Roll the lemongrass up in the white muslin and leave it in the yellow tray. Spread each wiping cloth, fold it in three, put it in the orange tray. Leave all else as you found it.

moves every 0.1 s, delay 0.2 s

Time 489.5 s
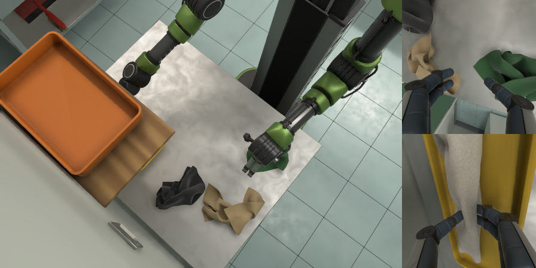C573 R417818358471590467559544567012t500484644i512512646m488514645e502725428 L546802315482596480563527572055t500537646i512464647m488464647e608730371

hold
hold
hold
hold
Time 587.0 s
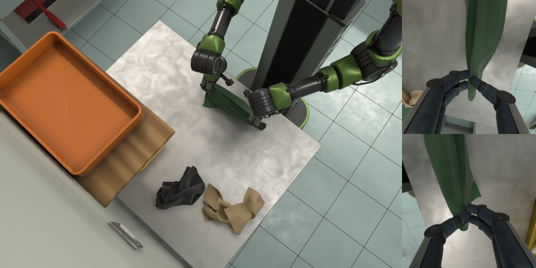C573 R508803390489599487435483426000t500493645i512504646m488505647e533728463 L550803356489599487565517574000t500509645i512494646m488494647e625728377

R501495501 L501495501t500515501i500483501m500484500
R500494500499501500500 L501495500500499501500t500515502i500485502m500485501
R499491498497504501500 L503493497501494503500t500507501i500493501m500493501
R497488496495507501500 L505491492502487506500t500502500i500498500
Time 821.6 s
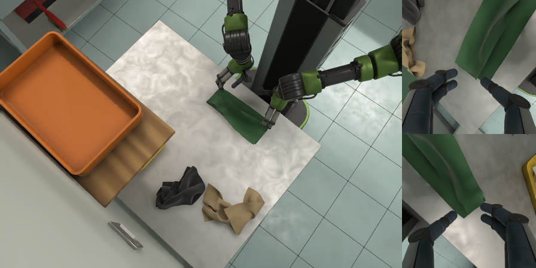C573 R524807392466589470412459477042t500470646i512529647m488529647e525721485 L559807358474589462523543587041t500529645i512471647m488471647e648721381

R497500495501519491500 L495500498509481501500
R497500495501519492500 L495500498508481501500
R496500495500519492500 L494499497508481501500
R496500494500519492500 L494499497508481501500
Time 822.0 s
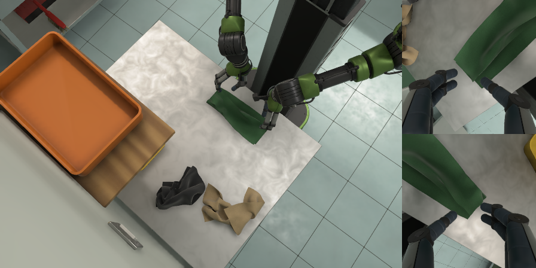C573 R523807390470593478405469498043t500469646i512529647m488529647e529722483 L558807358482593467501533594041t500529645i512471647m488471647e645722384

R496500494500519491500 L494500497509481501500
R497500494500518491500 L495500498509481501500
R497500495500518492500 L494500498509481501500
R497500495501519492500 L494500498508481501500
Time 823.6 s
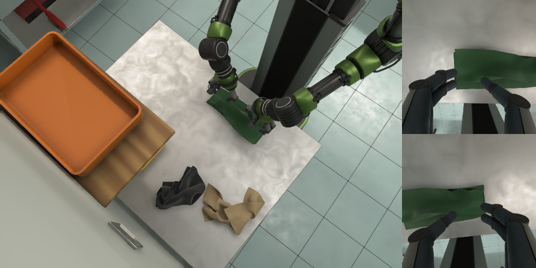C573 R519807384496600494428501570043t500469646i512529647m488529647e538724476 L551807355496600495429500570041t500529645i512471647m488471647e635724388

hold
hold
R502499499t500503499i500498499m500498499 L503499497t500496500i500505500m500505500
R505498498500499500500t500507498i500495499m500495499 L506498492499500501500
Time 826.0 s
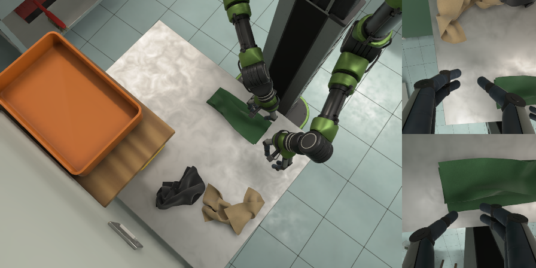C573 R557813365498600500424498565039t500471646i512527646m488527646e523729456 L560795316483597481439504579029t500524646i512478647m488477646e618728390

R506505497501499500500
L500498497499500500500
R501500501
hold
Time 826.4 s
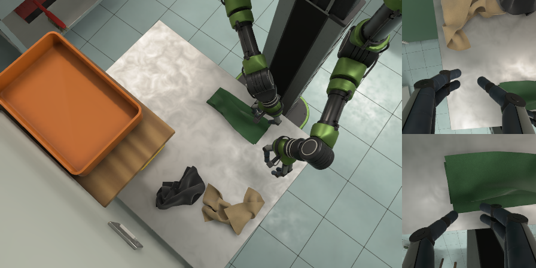C573 R559815364498600502423497564039t500471646i512527646m488527646e524729452 L560794312482596480440505580029t500524646i512478647m488477646e616728387

hold
hold
R500501500
R500504500
R499507500
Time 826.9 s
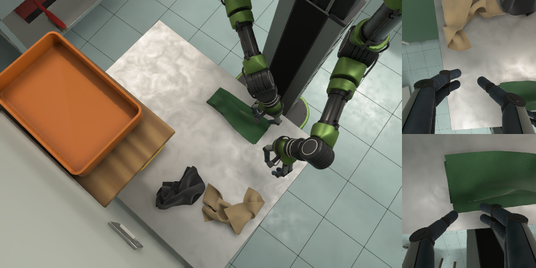C573 R559815364498600502423497564039t500471646i512527646m488527646e524729452 L560794312482596479440506579029t500524646i512478647m488477646e616728388

R499509501
R499510501
R500510501
R499511501
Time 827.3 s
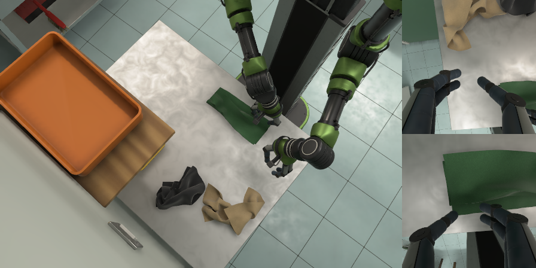C573 R559818364498600502423497564039t500471646i512527646m488527646e525729451 L560794312482596479440506579029t500524646i512478647m488477646e616728388

R499510500
R499509500
R500506500
hold
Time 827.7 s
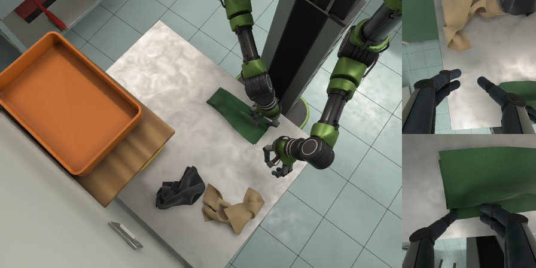C573 R559822363498600502423497564039t500471646i512527646m488527646e525730449 L560794312482596479440506579029t500524646i512478647m488477646e616728388

hold
Rt500499500
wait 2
R499502503t500505500i500495500m500495500
R497502504
R496502505
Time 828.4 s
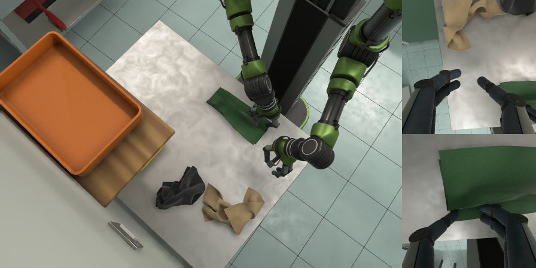C573 R559822363498600501423498564038t500472645i512527646m488527646e525730449 L560794312482596479440506579029t500524646i512478647m488477646e616728388

R496502505t500504500i500495500m500495500
R496501505t500504500
R496501505t500504500i500495500m500496500
R496501505t500504500i500495500m500495500
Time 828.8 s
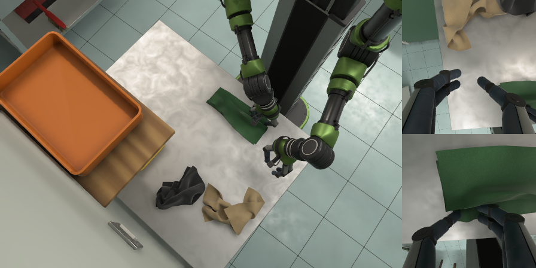C573 R558822364498600501423498564026t500478645i512521646m488521646e525730450 L560794312482596479440506579029t500524646i512478647m488477646e616728388

R496501505i500495500
R496501505t500503501i500495500m500496500
R496501505t500503501i500495500m500496500
R496501505t500503500i500495500m500496500
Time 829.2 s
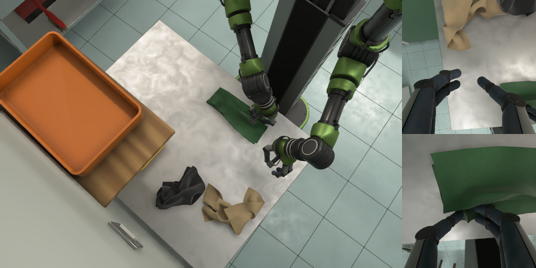C573 R557822365498600501423498564017t500482645i512515646m488516646e525729452 L560794312482596479440506579029t500524646i512478647m488477646e616728388

R496502505t500504500i500495500m500496500
Rt500504500i500495500m500496500
Ri500495500m500496500
R499501502t500503501i500495500m500496500
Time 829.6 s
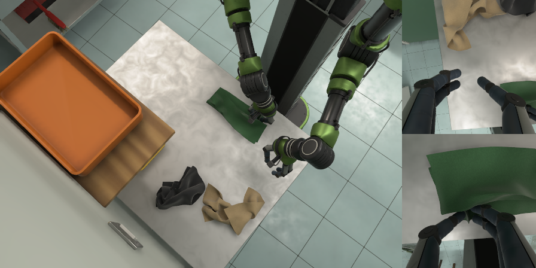C573 R555822366498600501423498564007t500487645i512510646m488511646e524729453 L560794312482596479440506579029t500524646i512478647m488477646e616728388

Rt500503501i500495500m500495500
Rt500504500i500495500m500495500
Rt500505500i500494500m500495500
Rt500501500m500494500
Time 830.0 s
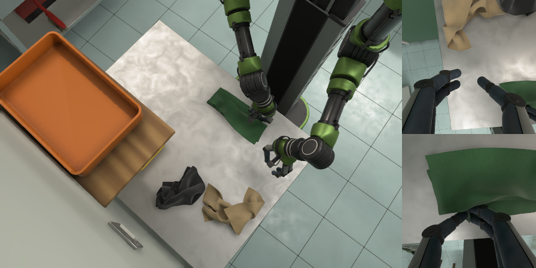C573 R555822366498600501423498564000t500490646i512505647m488507647e524729453 L560794312482596479440506579029t500524646i512478647m488477646e616728388

Ri500497499m500496499
Rt500512495i500490495m500491496
Rt500521489i500483491m500484492
Rt500527484i500478487m500480488
Ri500478488
hold
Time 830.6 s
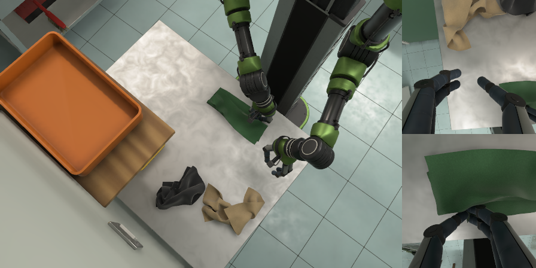C573 R555822366498600501423498564000t500492645i512503647m488504647e524729453 L560794312482596479440506579029t500524646i512478647m488477646e616728388

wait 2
R500499501
R499497501
R499494501
R499491500
R499489500499501500500
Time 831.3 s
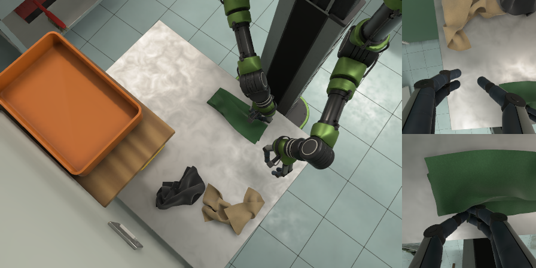C573 R555821366498600502423497564000t500492645i512503647m488504646e524729453 L560794312482596479440506579029t500524646i512478647m488477646e616728388

R497486500498503500500
R495483500497504501500
R493481499497504501500
R492481500497504501500
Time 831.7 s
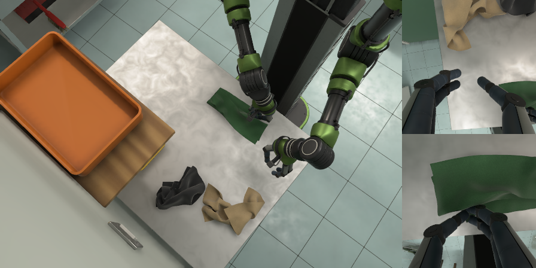C573 R554817366498600500425498566000t500492645i512503647m488504646e524729456 L560794312482596479440506579029t500524646i512478647m488477646e616728388

R493484500497504501500
R494487500
R496492500
R498496500499501500500
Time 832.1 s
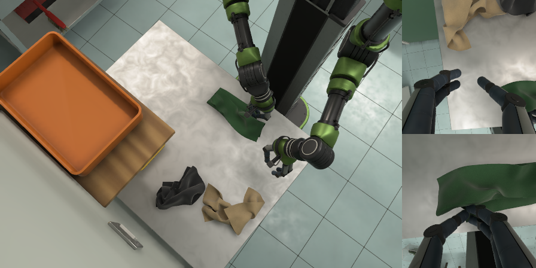C573 R551811366497600497428500569000t500492645i512503647m488504646e523728460 L560794312482596479440506579029t500524646i512478647m488477646e616728388

R500498500
hold
hold
hold
hold
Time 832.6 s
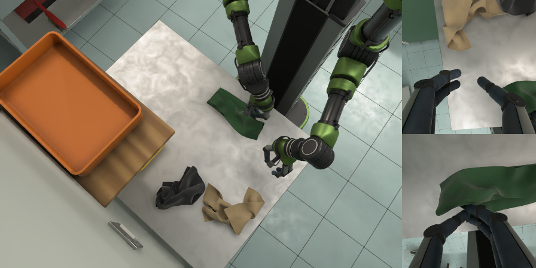C573 R551810366497600496429501570000t500492645i512503647m488504646e523728461 L560794312482596479440506579029t500524646i512478647m488477646e616728388

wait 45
R498492501499501500500 L498499504499502503500t500497500i500502500m500502500
R495483501499503500500 L496498508498504507500t500497499i500503499
R490471501498505500500 L494496513497507511500t500490497i500508498m500507498
R485463501497507500500 L493495516496509514500t500498500i500502500m500502500
R482458500497508499500 L492495518496511516500t500494498i500505499m500505499
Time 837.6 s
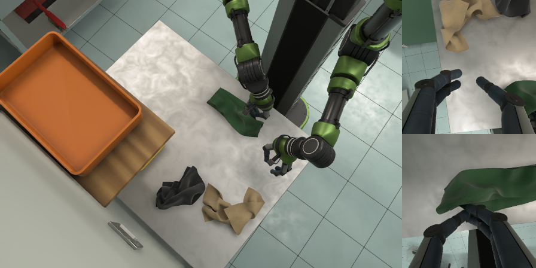C573 R549805365497600495431501572000t500492645i512503647m488504646e523728463 L558793314475594479443503582022t500520645i512481646m488480646e617728390

R479457500497508499500 L491495519496511517500t500504502i500497501m500499501
R474454499496510499500 L491496519496511518500
R469451498496512498500 L491496518495511518500i500497501
R464450497496513498500 L491496518495511517500
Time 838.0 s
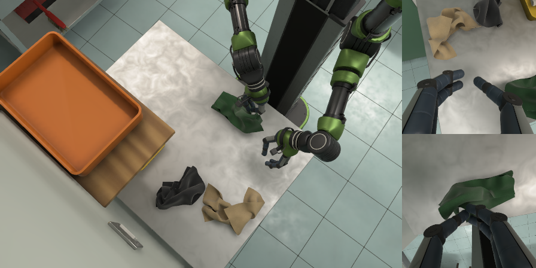C573 R542791365498600491438506578000t500492645i512503647m488503646e524726469 L555791321454586479454497589021t500519645i512481646m488482646e618726396

R461451497497513498500m500481490 L490496518495511517500m500499500
R459452497497512498500 L490495518496511517500
R458453497497512498500 L491496518496511517500
R458453497497512498500 L491496518496512517500
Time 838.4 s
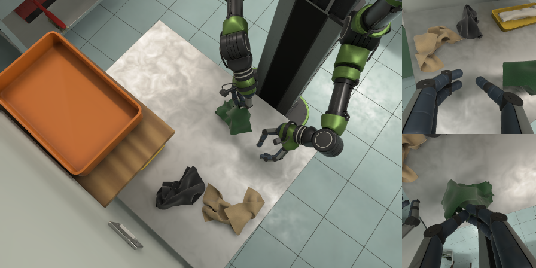C573 R529773364499599487451511587000t500492645i512503647m488503646e529726472 L551790327435574482467494594023t500521646i512480647m488480646e617725399

R458454498497513498500 L491496517495512517500
R459455499497513498500 L490496517495511518500
R462458500497512498500 L490496518496511518500
R464460501497511498500 L490497518496511517500
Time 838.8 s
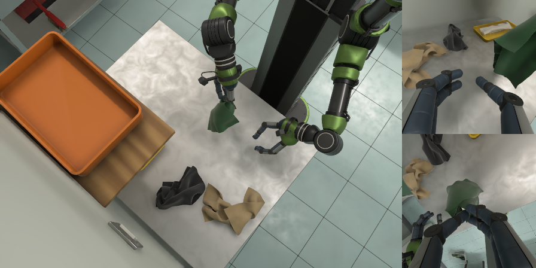C573 R514757363500599483465516592000t500492645i512503647m488503646e534726469 L547788333419558488482494598023t500521646i512480647m488480646e616725400

R467462502497511498500 L490496518496511517500
R468463502498511497500 L490496517495511517500
R468464502498511497500 L490496517496511517500
R468464503498511497500 L492497514496509514500
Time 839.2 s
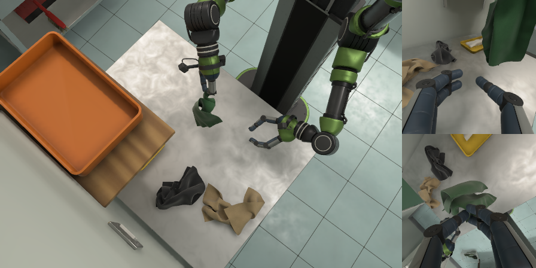C573 R502744364501598479478521595000t500492645i512503647m488503646e535728462 L543786339408539497496496600023t500521646i512480647m488480646e616726397

R469466504498511498500 L494498510498507510500
R475471504498510498500 L497499506
R482479503499507499500 L499499503499502502500
R491488503499504499500t500525486
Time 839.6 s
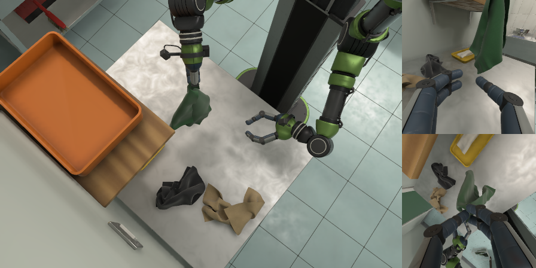C573 R491732364501597476492524597000t500492645i512503647m488503646e532729453 L541785343404526505505500600023t500521646i512480647m488480646e616727394

R496494502
R500498501500501500500
hold
hold
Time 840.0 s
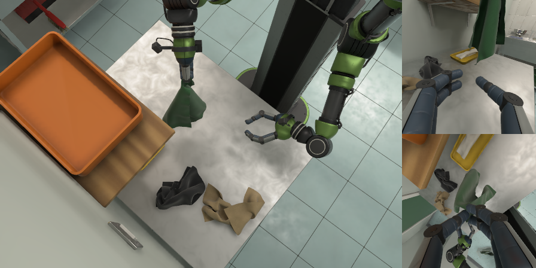C573 R489729365502597475495525597000t500492645i512503647m488503646e531729451 L541785343404526505506500600023t500521646i512480647m488480646e616727394

hold
hold
hold
hold
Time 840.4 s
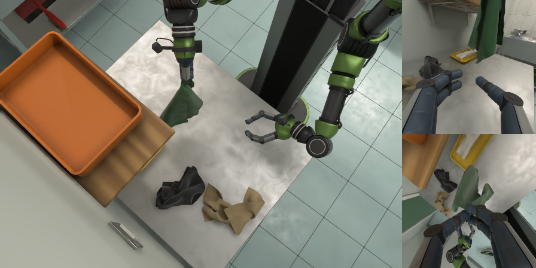C573 R489729365501597476496524597000t500492645i512503647m488503646e531729451 L541785343404526505506500600023t500521646i512480647m488480646e616727394

hold
hold
hold
hold
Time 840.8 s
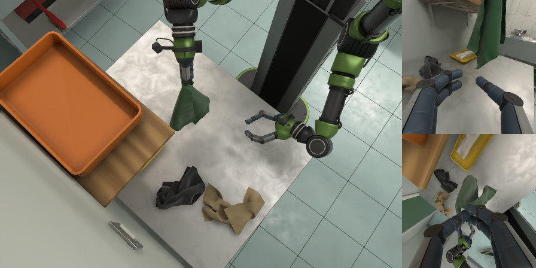C573 R489729365501597476496524597000t500492645i512503647m488503646e531729451 L541785343404526505506500600023t500521646i512480647m488480646e616727394

hold
hold
hold
hold
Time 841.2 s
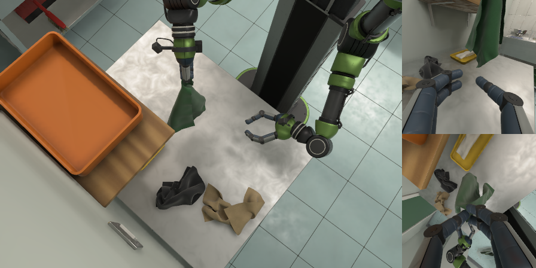C573 R489729365501597476496524597000t500492645i512503647m488503646e531729451 L541785343404526505506500600023t500521646i512480647m488480646e616727394

hold
hold
hold
hold
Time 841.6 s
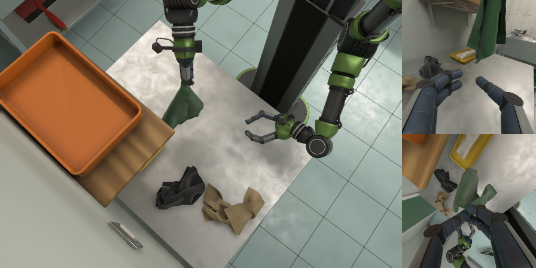C573 R489729365501597476496524597000t500492645i512503647m488503646e531729451 L541785343404526505506500600023t500521646i512480647m488480646e616727394

hold
hold
hold
hold
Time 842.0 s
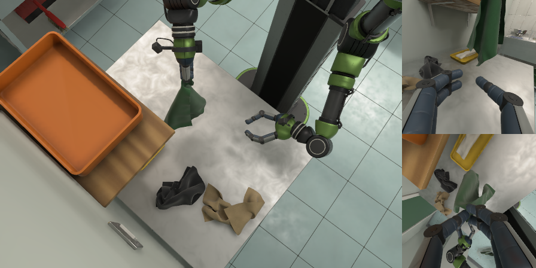C573 R489729365501597476496524597000t500492645i512503647m488503646e531729451 L541785343404526505506500600023t500521646i512480647m488480646e616727394

hold
hold
hold
hold
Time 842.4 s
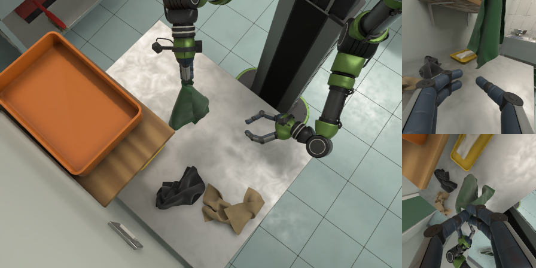C573 R489729365501597476496524597000t500492645i512503647m488503646e531729451 L541785343404526505506500600023t500521646i512480647m488480646e616727394

hold
hold
hold
hold
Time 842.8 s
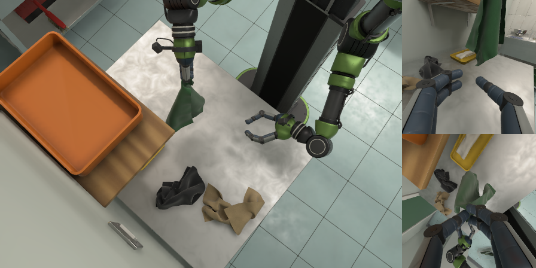C573 R489729365501597476496524597000t500492645i512503647m488503646e531729451 L541785343404526505506500600023t500521646i512480647m488480646e616727394

hold
hold
hold
hold
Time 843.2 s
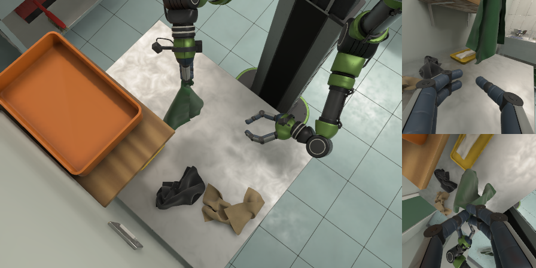C573 R489729365501597476496524597000t500492645i512503647m488503646e531729451 L541785343404526505506500600023t500521646i512480647m488480646e616727394

hold
hold
hold
hold
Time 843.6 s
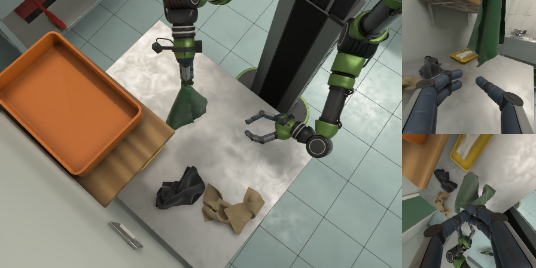C573 R489729365501597476496524597000t500492645i512503647m488503646e531729451 L541785343404526505506500600023t500521646i512480647m488480646e616727394

hold
hold
hold
hold
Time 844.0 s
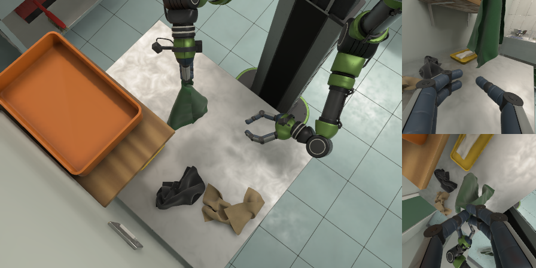C573 R489729365501597476496524597000t500492645i512503647m488503646e531729451 L541785343404526505506500600023t500521646i512480647m488480646e616727394

hold
hold
hold
hold
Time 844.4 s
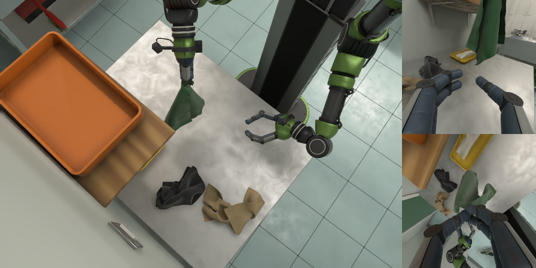C573 R489729365501597476496524597000t500492645i512503647m488503646e531729451 L541785343404526505506500600023t500521646i512480647m488480646e616727394

hold
hold
hold
hold
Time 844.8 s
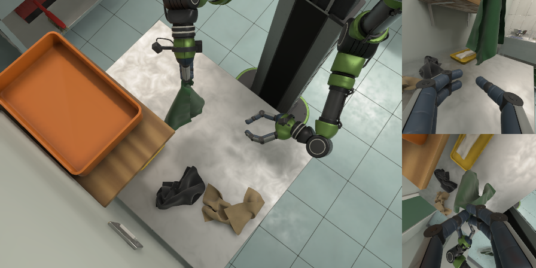C573 R489729365501597476496524597000t500492645i512503647m488503646e531729451 L541785343404526505506500600023t500521646i512480647m488480646e616727394

hold
hold
hold
hold
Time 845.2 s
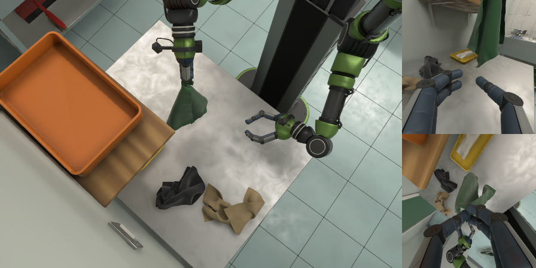C573 R489729365501597476496524597000t500492645i512503647m488503646e531729451 L541785343404526505506500600023t500521646i512480647m488480646e616727394

hold
hold
hold
hold
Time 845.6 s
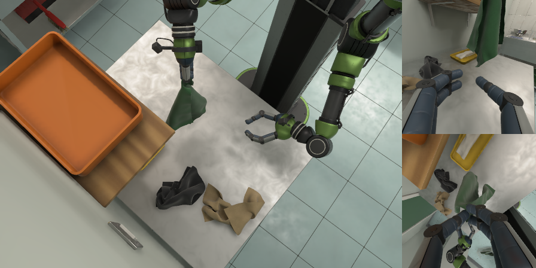C573 R489729365501597476496524597000t500492645i512503647m488503646e531729451 L541785343404526505506500600023t500521646i512480647m488480646e616727394

hold
hold
hold
hold
